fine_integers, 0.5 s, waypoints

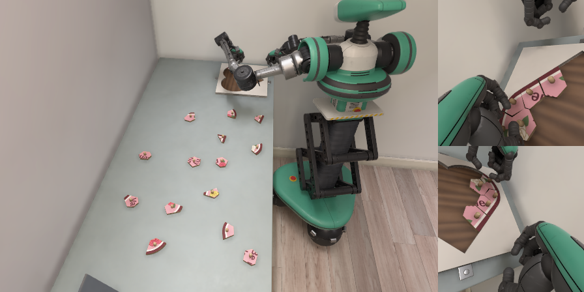R 401 263 887, 0 1 -100, 86 51 0, 10, tips 17 29 106, 18 65 108, 7 43 74, -10 40 66, -22 39 59. L 469 462 881, 1 -1 -100, -56 83 -1, 10, tips 18 -29 107, 18 -65 108, 6 -43 74, -10 -40 65, -22 -39 59. Base. Camera -1241 810 1942, 70 -10 -70, -14 -99 0
40062,26274,88718,-15475,-27274,-114,1047,1740,2874,10650,1761,6506,10772,651,4337,7378,-995,4035,6553,-2178,3944,5919,46865,46173,88092,-9165,29990,-127,1048,1797,-2884,10663,1750,-6535,10781,585,-4329,7369,-1010,-4022,6541,-2181,-3938,5911,0,0,0

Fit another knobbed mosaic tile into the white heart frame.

40089,26254,88707,-15480,-27274,-117,1054,1737,2884,10648,1807,6499,10779,650,4372,7340,-1002,4059,6518,-2154,4001,5862,46282,45936,88585,-13019,28587,-67,1065,1794,-2895,10661,1747,-6508,10770,576,-4351,7406,-1012,-4024,6581,-2166,-3951,5952,-14,1,-3
